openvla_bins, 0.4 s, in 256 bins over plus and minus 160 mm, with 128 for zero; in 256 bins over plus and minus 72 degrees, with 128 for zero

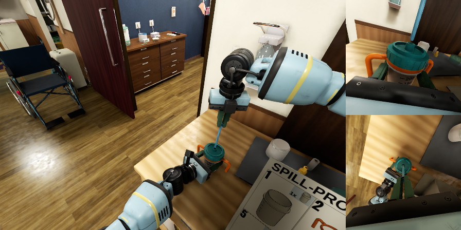R 169 28 548, -1 78 63, 100 6 -6, 6. L 171 178 669, 81 -28 51, 58 51 -64, 65. Base. Camera 622, 0 -78 -63

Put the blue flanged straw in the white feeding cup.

128 134 132 128 128 128 15 128 128 128 128 128 128 128 128 128 128
